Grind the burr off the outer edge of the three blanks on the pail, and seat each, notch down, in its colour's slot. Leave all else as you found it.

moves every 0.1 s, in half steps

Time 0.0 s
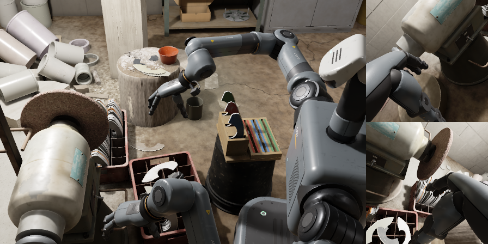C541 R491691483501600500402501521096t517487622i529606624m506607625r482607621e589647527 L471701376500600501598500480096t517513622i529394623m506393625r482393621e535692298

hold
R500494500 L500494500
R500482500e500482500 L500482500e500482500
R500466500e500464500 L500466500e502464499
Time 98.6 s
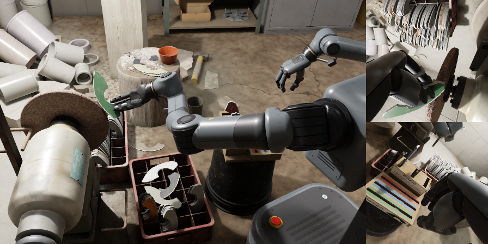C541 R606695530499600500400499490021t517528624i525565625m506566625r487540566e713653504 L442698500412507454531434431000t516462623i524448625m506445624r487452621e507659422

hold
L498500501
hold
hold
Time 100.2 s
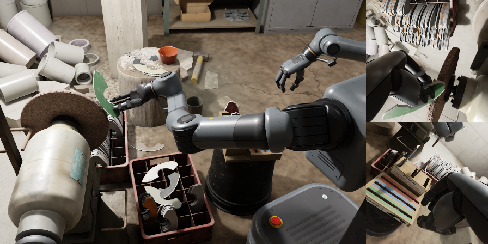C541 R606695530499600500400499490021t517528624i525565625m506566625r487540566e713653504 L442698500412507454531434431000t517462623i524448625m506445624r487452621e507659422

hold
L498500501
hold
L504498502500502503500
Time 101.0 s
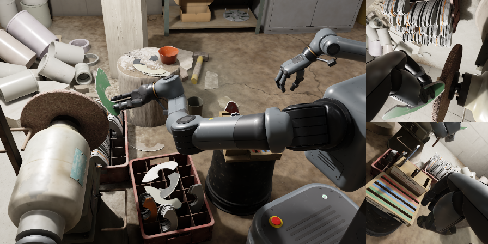C541 R606695530499600500400499490021t517528624i525565625m506566625r487540566e713653504 L442698501409500459531435431000t517462623i524448625m506446624r487452621e507659421

L491500505492516519500
L488500504494514518500
L488500501494512512500
L492502499496508508500
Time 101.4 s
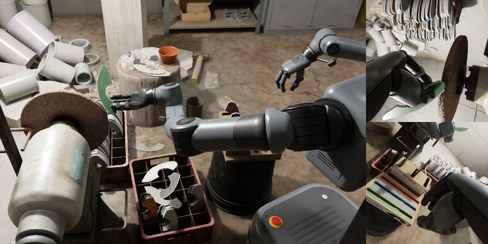C541 R606695530499600500400499490021t517528624i525565625m506566625r487540566e713653504 L440697502406488469531435431000t517462623i524448625m506446624r487452621e507659419

L493502498
L496502498500500500500
hold
hold
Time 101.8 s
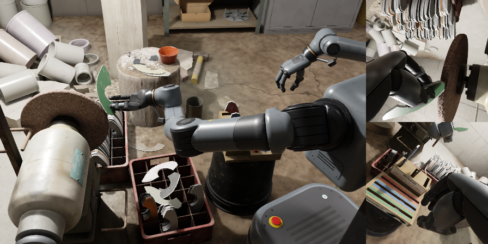C541 R606695530499600500400499490021t517528624i525565625m506566625r487540566e713653504 L439698502406487469531435431000t517462623i524448625m506446624r487452621e507659419

hold
Lt506469485
hold
hold
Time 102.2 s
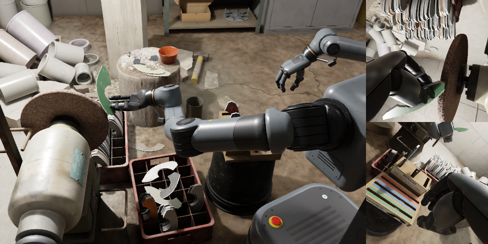C541 R606695530499600500400499490021t517528624i525565625m506566625r487540566e713653504 L439698502406487469531435431000t517462623i524448625m506445624r487452621e507659419

hold
hold
hold
L498498501
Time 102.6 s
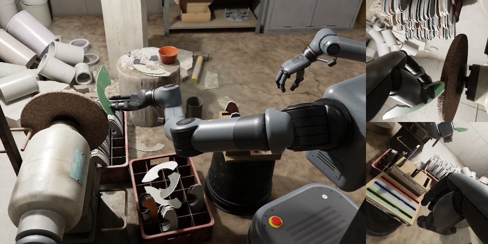C541 R606695530499600500400499490021t517528624i525565625m506566625r487540566e713653504 L439698502406487469531435431000t517462623i524448625m506445624r487452621e507659419

hold
hold
hold
hold
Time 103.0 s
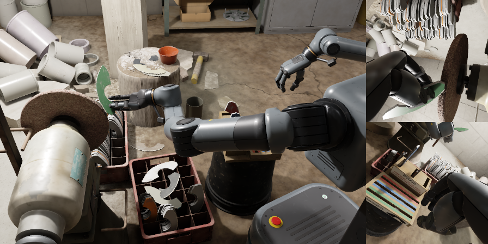C541 R606695530499600500400499490021t517528624i525565625m506566625r487540566e713653504 L439698502406487469531435431000t517462623i524448625m506445624r487452621e507659419

hold
L498498501
hold
hold
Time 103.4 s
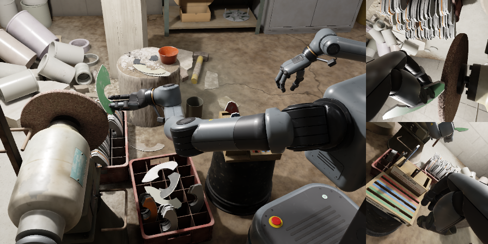C541 R606695530499600500400499490021t517528624i525565625m506566625r487540566e713653504 L438697502406487469531435431000t517462623i524448625m506445624r487452621e507659419

hold
L500500500500500503500
hold
L500498500
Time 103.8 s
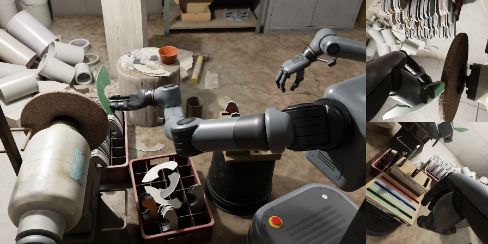C541 R606695530499600500400499490021t517528624i525565625m506566625r487540566e713653504 L438698502406486469532435431000t517462623i524448625m506445624r487452621e507659420

hold
L502496503
L507496505498502501500
L502498506498506507500
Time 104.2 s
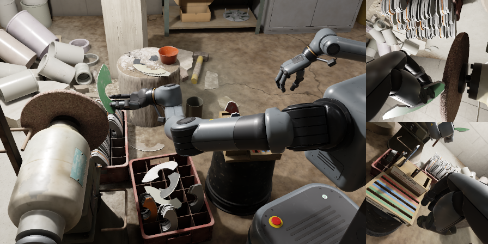C541 R606695530499600500400499490021t517528624i525565625m506566625r487540566e713653504 L439697503406486470532435431000t517462623i524448625m506445624r487452621e507659420

L495498504494512512500
L494500502492514516500
L495500504493512513500
L496502501496508508500
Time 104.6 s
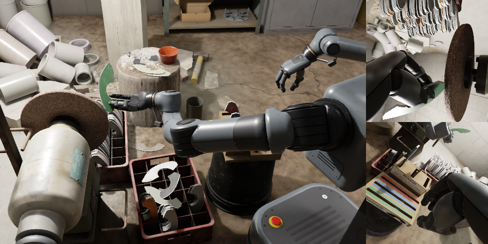C541 R606695530499600500400499490021t517528624i525565625m506566625r487540566e713653504 L438697504405475479532435431000t517462623i524448625m506445624r487452621e506659419

L493500498
hold
hold
hold
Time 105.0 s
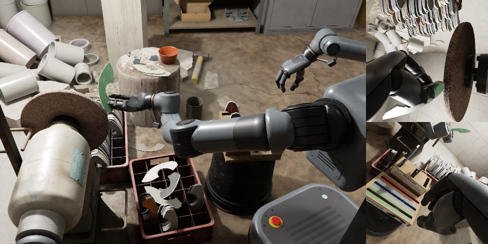C541 R606695530499600500400499490021t517528624i525565625m506566625r487540566e713653504 L437697504405474481532435431000t517462623i524448625m506445624r487452621e506659418

hold
L499500498
hold
L500500500498500501500
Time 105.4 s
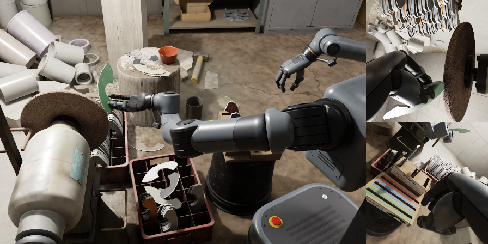C541 R606695530499600500400499490021t517528624i525565625m506566625r487540566e713653504 L437697504405474481532435431000t517462623i524448625m506445624r487452621e506659418

hold
L498498501
L498498501501502502500
hold
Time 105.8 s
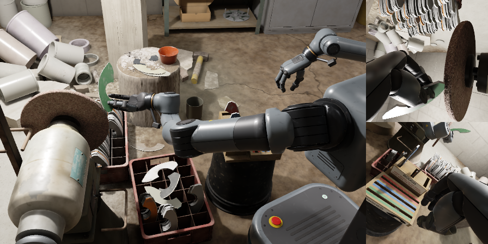C541 R606695530499600500400499490021t517528624i525565625m506566625r487540566e713653504 L437696504406473481532435431000t517462623i524448625m506445624r487452621e506659418

hold
L498498501
hold
hold
